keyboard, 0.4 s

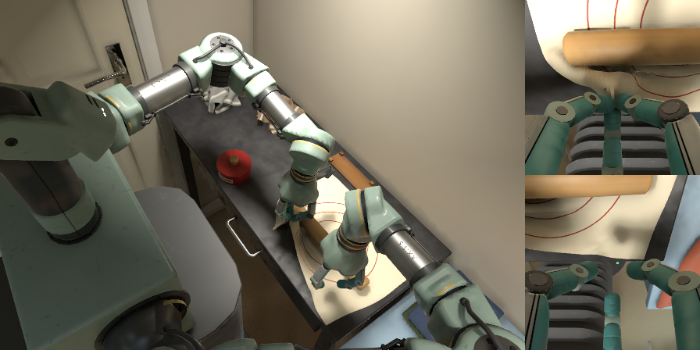R 157 788 325, -12 99 -8, 7 -7 -100, 34, tips 0 -25 146, 22 12 146, -21 12 146. L 82 826 501, -12 99 -8, 89 7 -44, 0, tips 0 12 145, 6 -3 144, -5 -3 144. Base. Camera 1732, 1 80 60, 100 -2 0

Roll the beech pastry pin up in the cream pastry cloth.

R> z10 thumb 0 -3 0 index 3 2 0 middle -2 1 0 L> d1
